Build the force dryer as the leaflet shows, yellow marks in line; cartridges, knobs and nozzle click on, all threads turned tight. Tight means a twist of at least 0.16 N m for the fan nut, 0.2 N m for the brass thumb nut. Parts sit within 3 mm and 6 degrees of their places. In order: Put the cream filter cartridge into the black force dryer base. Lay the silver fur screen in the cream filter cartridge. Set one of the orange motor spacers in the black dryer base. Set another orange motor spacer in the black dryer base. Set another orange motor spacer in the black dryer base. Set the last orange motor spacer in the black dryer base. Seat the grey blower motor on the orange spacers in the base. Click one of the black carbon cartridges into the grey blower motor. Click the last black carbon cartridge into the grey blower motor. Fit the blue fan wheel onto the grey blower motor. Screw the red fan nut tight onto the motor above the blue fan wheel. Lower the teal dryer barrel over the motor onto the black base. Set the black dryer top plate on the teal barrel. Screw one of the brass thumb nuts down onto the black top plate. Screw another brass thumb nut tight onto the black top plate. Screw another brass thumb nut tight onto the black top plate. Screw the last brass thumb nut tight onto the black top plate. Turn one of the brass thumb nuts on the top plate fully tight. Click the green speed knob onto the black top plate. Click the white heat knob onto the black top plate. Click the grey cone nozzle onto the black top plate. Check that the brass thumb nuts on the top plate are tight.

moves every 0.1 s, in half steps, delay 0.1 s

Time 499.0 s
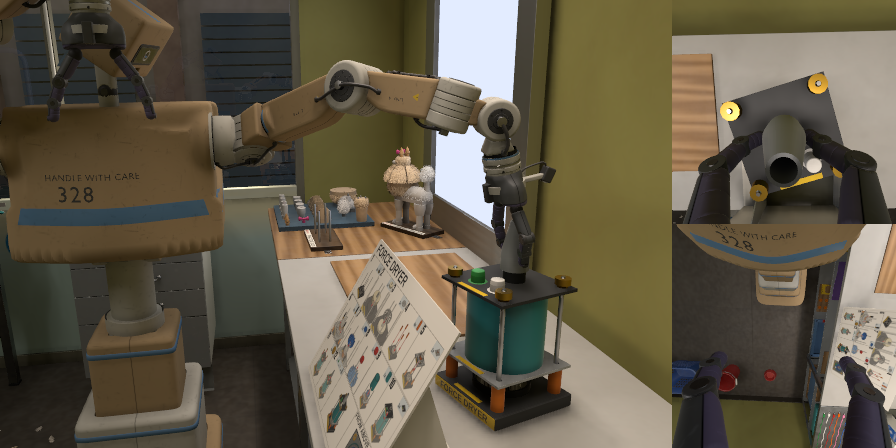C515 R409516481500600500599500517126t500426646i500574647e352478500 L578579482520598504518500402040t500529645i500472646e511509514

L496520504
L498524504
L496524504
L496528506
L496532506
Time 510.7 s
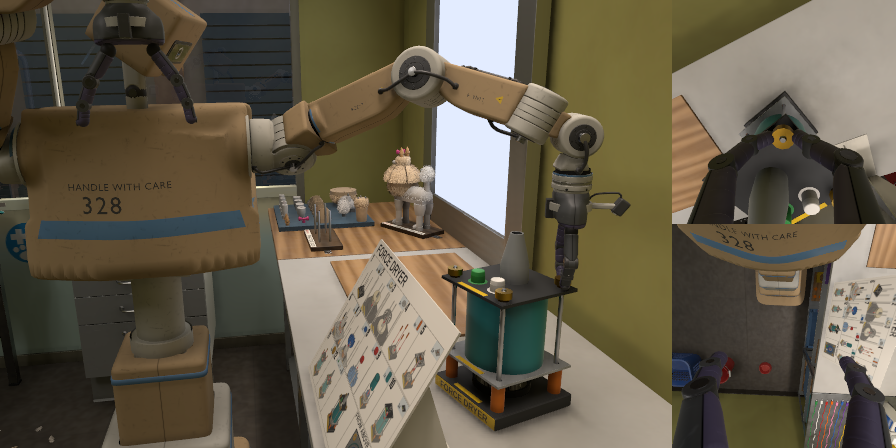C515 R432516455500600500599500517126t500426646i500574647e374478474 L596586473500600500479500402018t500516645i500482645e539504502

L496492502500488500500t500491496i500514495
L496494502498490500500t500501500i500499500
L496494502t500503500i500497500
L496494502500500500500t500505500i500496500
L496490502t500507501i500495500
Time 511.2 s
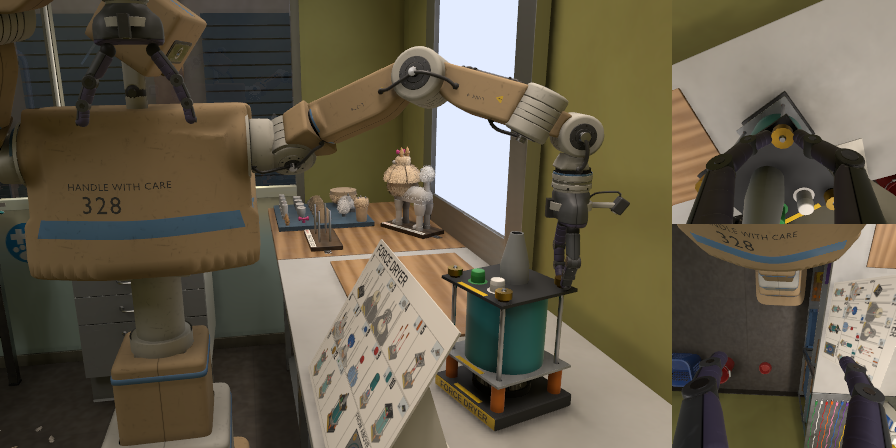C515 R432516456500600500599500517126t500426646i500574647e374478474 L596586473500600500485500401024t500519645i500478646e539505502

L496464502t500506501i500495500
L494432504i500498501
L486408506500504500500
L474396511500508500500e474460499
L446410519500514500500e464440517
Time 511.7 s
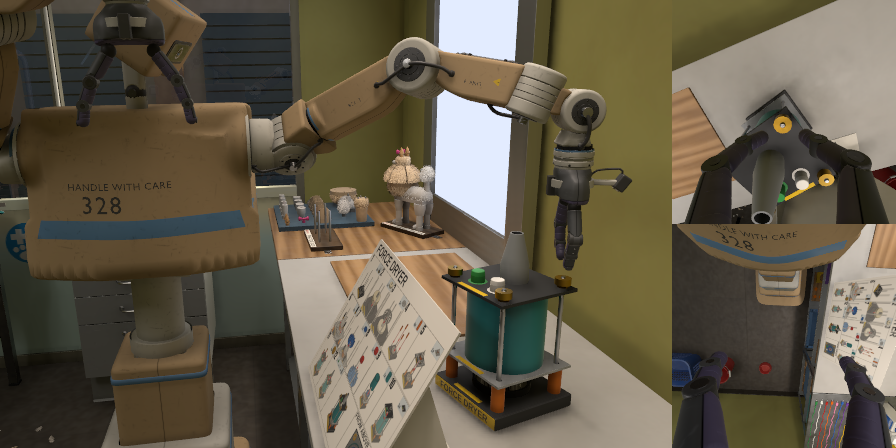C515 R432516455500600500599500517126t500426646i500574647e374478474 L595571473500600500483500401034t500525646i500474647e534497502

L421436528500522500500e457424541
L403472537502528500500
L397502541502532502500e474450579
L397528539502532502500e498478588
L399544539502530502500e516504592
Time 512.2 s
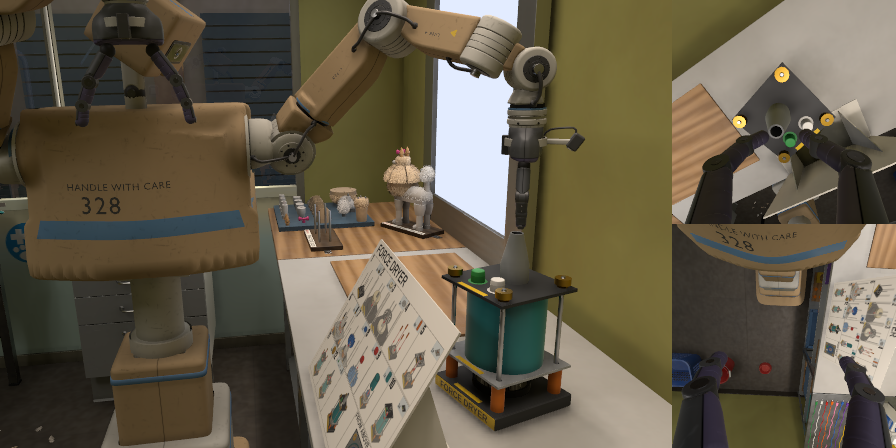C515 R431516456500600500599500517126t500426646i500574647e374479474 L573562481501600499462500408034t500525646i500475647e526480522

L405554535502530502500e532528585
L415558532502528502500e536540569
L441558522500518500500
L466554511500510500500
L486532504
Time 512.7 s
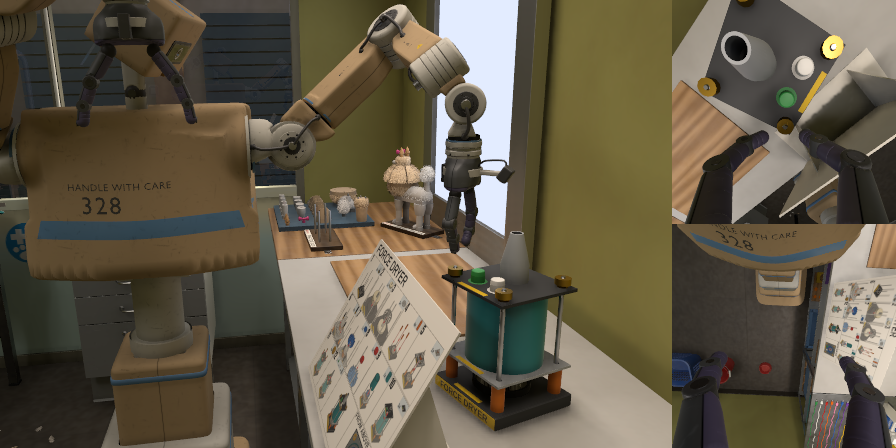C515 R432516456500600500599500517126t500426646i500574647e375479474 L554577488501600500443500418034t500525646i500475647e533488538

hold
L498498502
hold
hold
hold
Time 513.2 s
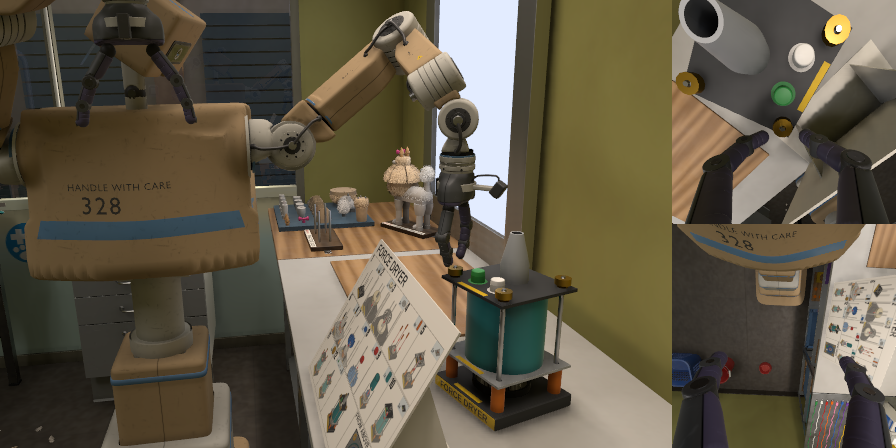C515 R432516456500600500599500517126t500426646i500574647e374479474 L553580489500600500442500418034t500525646i500475647e534489537

L498498502
L498500502
hold
hold
hold
L500508502
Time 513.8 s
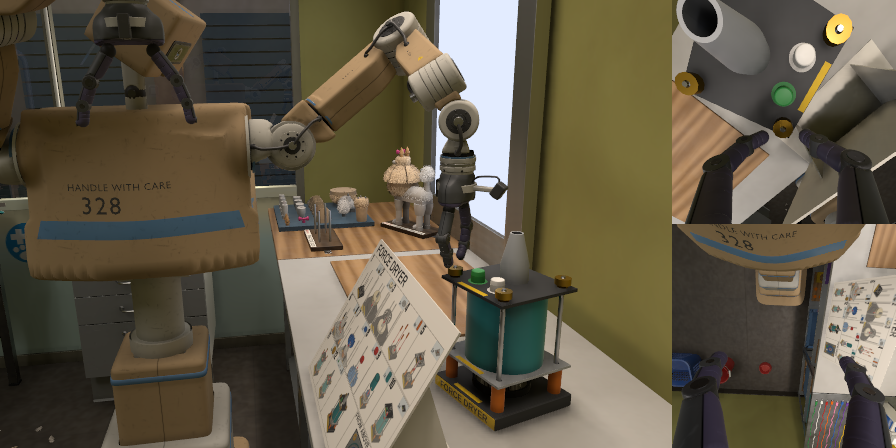C515 R432516456500600500599500517126t500426646i500574647e374479474 L553581489500600500442500418034t500525646i500475647e534489537

L500518502500498502500
L500522502
L498520502500500500500
L496512502
L496502502
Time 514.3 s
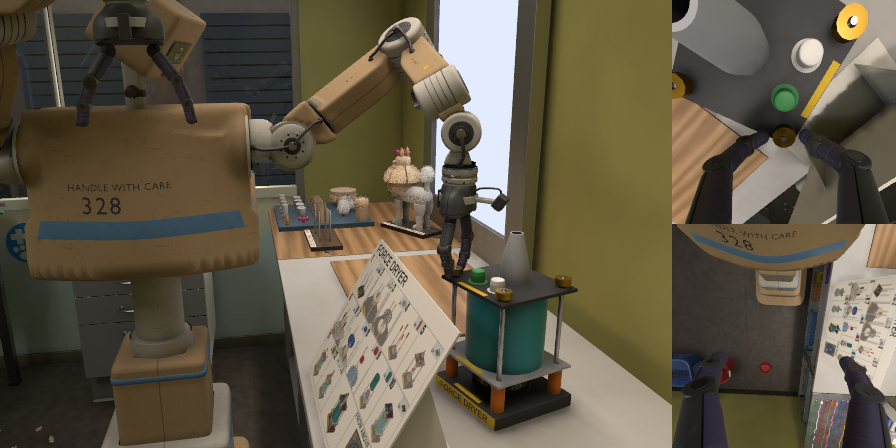C515 R432516455500600500599500517126t500426646i500574647e374479474 L554586489500600500443500418034t500525646i500475647e536492536

hold
Lt500495500i500506500
L498496502
Li500506499
Lt500495500i500506499
Lt500495500i500501499
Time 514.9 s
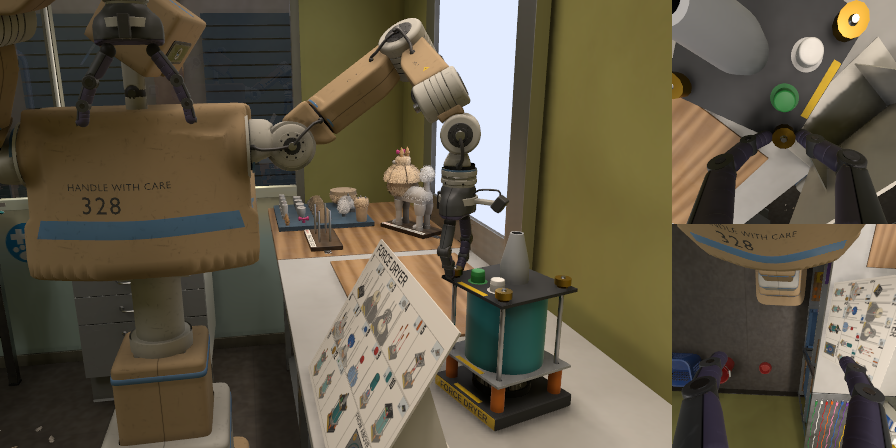C515 R432516455500600500599500517126t500426646i500574647e374479474 L554586489500600500443500418023t500519646i500480647e537492536

Lt500494498i500510497
Lt500481491i500529486
Lt500470483i500545472
L498496502500506500500t500467480i500548466
L498496502500542500500t500466480
L498494502500574500500
L498494502500560498500i500547467
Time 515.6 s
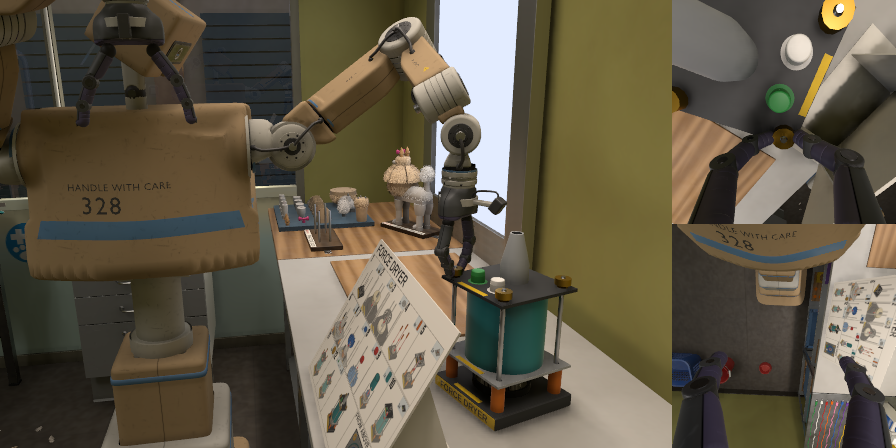C515 R432516455500600500599500517126t500426646i500574647e374479474 L554586488500600501423500437018t500517645i500483646e536491535

hold
L496496504500506500500
hold
L496496504500506500500
L496496504500528500500
L496496502500548500500
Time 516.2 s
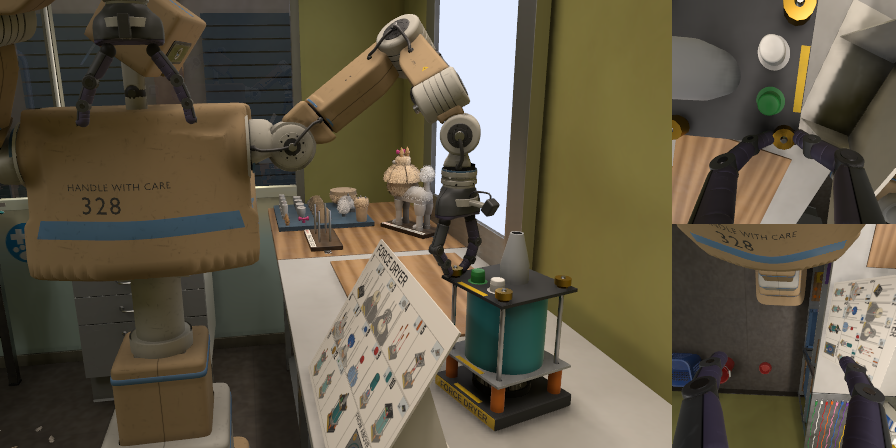C515 R432516455500600500599500517126t500426646i500574647e374479474 L554586489500600501415500447018t500517645i500483646e535490535

L498496502500538500500
L498496502500518500500
hold
hold
L498496502500496500500t500482492i500527487
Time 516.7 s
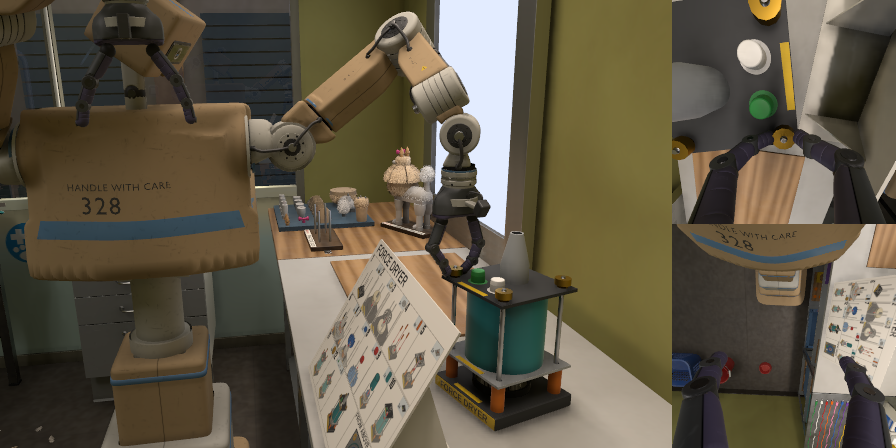C515 R432516455500600500599500517126t500426646i500574647e374479474 L554586489500600501406500465018t500517645i500483646e535489535

L498496502500490500500t500499500i500501500
L498496502500492500500t500502500i500498500
Lt500504500i500496500
Lt500506500i500494500
L496492502t500507500i500493500
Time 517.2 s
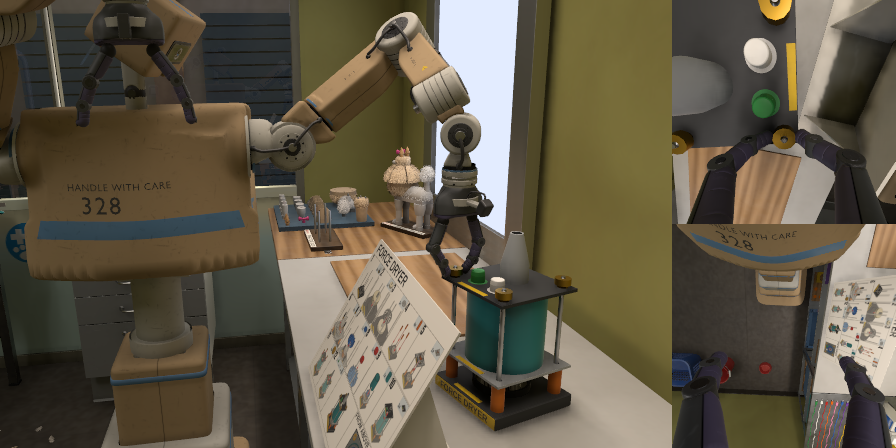C515 R432516456500600500599500517126t500426646i500574647e375479474 L554586489500600501409500459025t500521645i500480646e535490534

L498464502t500504500i500495500
L504434500500496500500t500501500i500498500
L522414491500486500500
L540410483500476498500e485480474
L554426481500468500500e497494458
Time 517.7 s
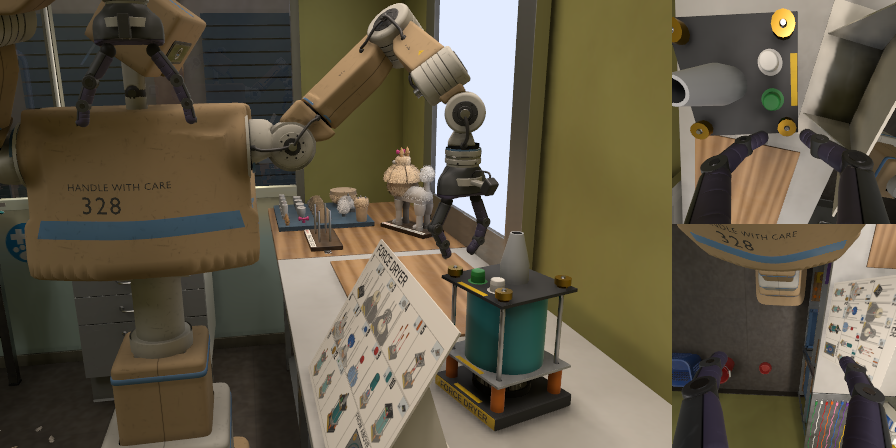C515 R431516456500600500599500517126t500426646i500574647e374479474 L557573487500600501411500454035t500526646i500474646e530484533

L563446478500462500500
L567466476500462500500
L567476476500462498500
L565488476500462498500
L565500478500460498500
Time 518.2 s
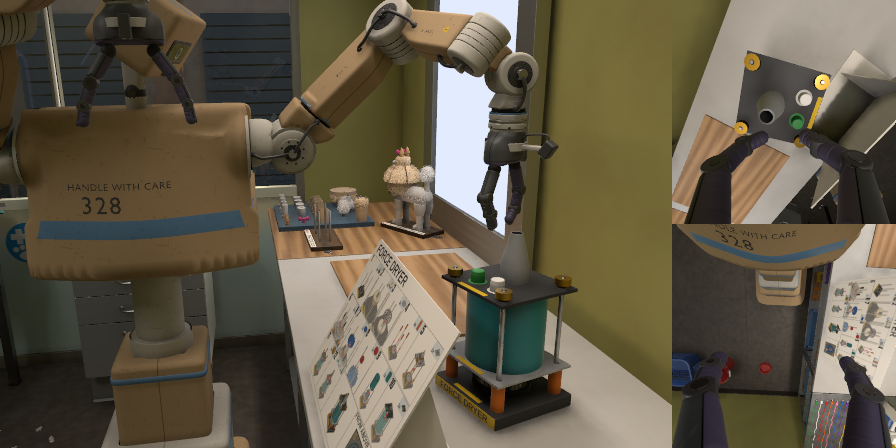C515 R432516455500600500599500517126t500426646i500574647e374479474 L575562481499600501431500427035t500526646i500474646e530486516

L565512478498462498500
L567526478498462496500
L561548478500464496500
L554566483500468498500
L534566491498480498500
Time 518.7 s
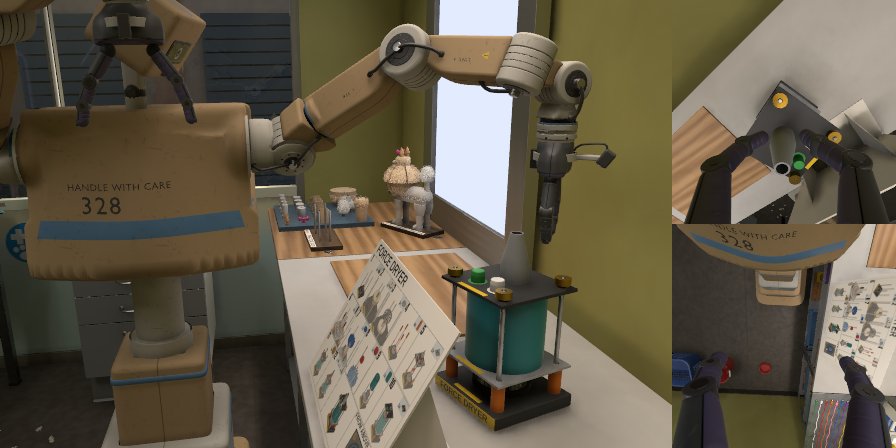C515 R432516455500600500599500517126t500426646i500574647e374479474 L592570474500600501459501409035t500526646i500474646e536503499

L514556498
L500532502498498498500
L496508502
hold
L496498502
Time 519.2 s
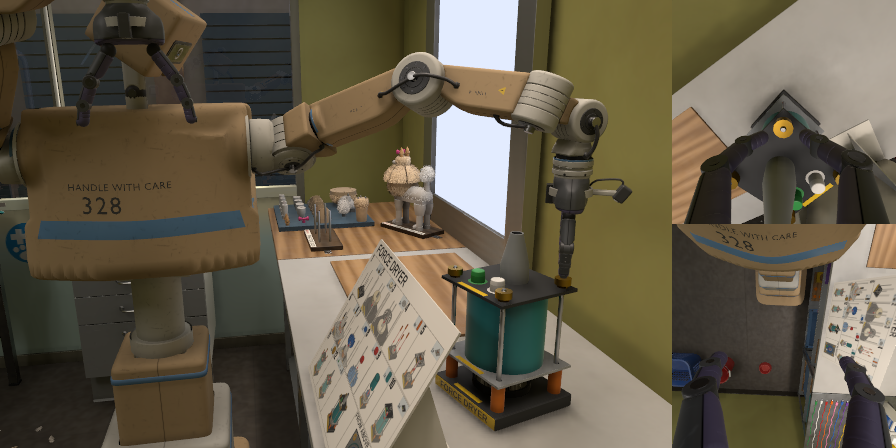C515 R432516456500600500599500517126t500426646i500574647e374479474 L595580473500600501465501406035t500526646i500474646e539508499

hold
L496498504
L496506504
L498518506498498500500
L498524506
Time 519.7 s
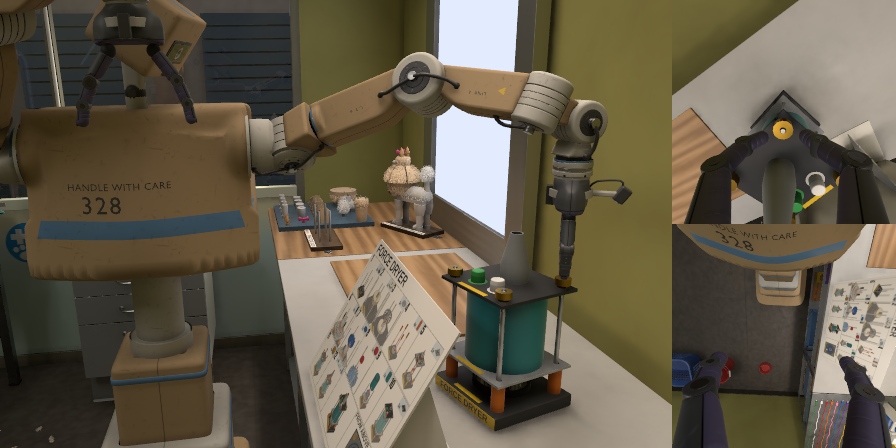C515 R432516456500600500599500517126t500426646i500574647e374479474 L596582473500600500465500406035t500526646i500474646e540508500

L496522504
L496512502
L496502502500500500500
hold
Lt500496500i500504500
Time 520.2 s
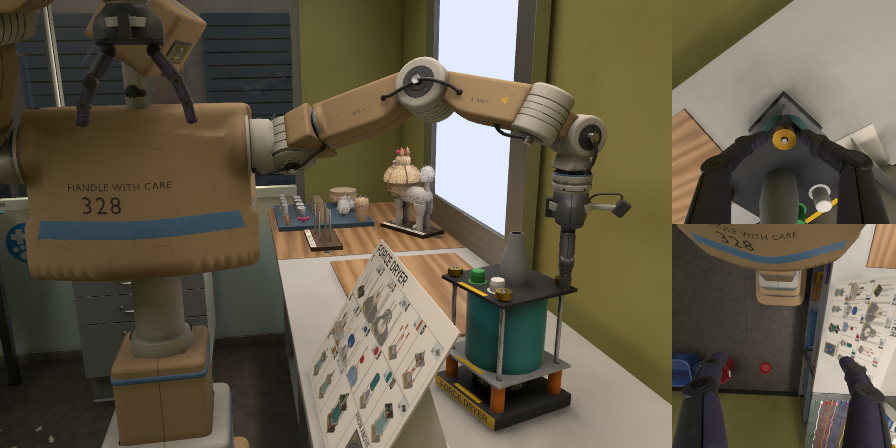C515 R432516455500600500599500517126t500426646i500574647e374479474 L596586474500600500466500406035t500526646i500474646e541510500

hold
hold
Lt500496500i500504500
Li500504501
Lt500496501
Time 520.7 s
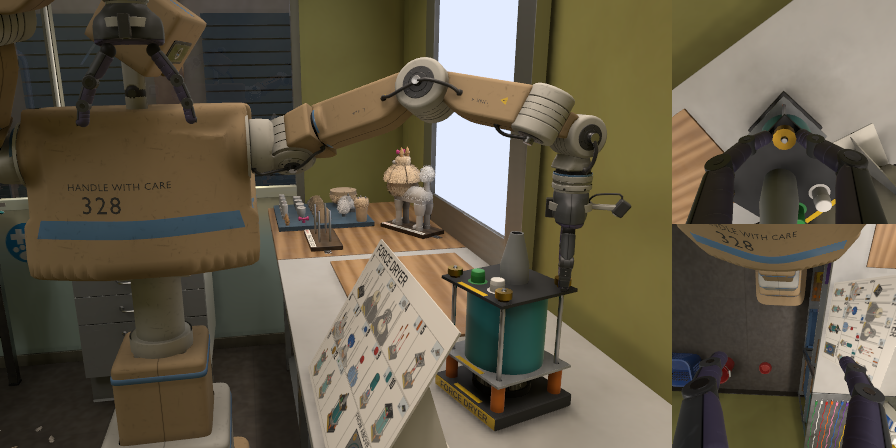C515 R432516455500600500599500517126t500426646i500574647e374479474 L596586474500600500466500406024t500521646i500479646e541510501

Lt500501500i500504500
Lt500494498i500510497
Lt500480491i500529486
Lt500468483i500543472
L494496502500508500500t500465480i500546467
L494496502500542500500i500547467
L496494502500574500500
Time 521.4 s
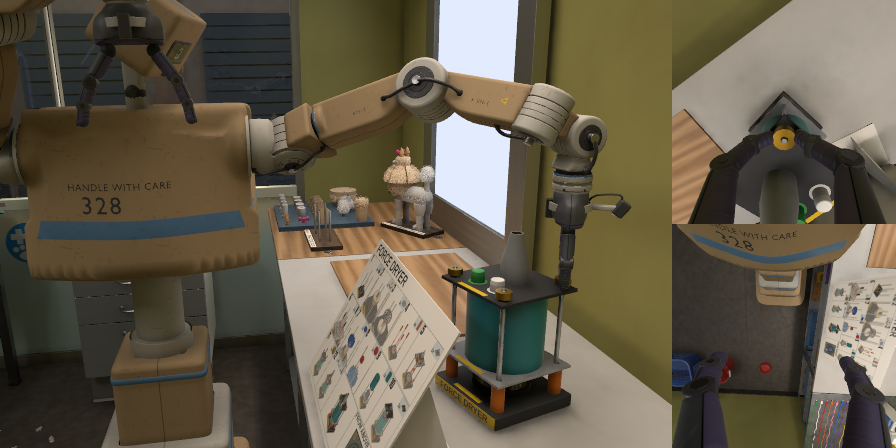C515 R432516455500600500599500517126t500426646i500574647e374479474 L596587473500600500461500408019t500518645i500483646e540509501

L496494504500558500500
L496494504500526498500
hold
hold
L496496504500494500500t500473487i500538478
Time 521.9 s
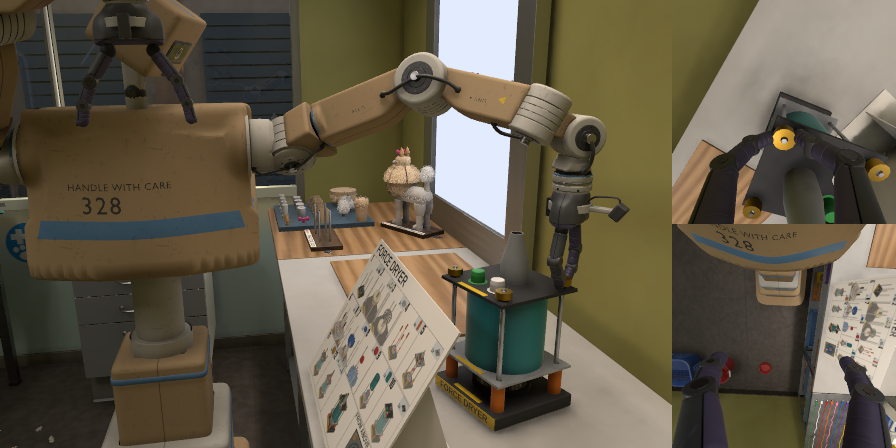C515 R432516455500600500599500517126t500426646i500574647e374479474 L596587473500600500434500424019t500518645i500483646e540507501

L496498504500488500500t500490497i500514495
Lt500501500i500499500
L496498504500498500500t500503500i500497500
Lt500505500i500495500
L496494502500498500500t500506500i500493500
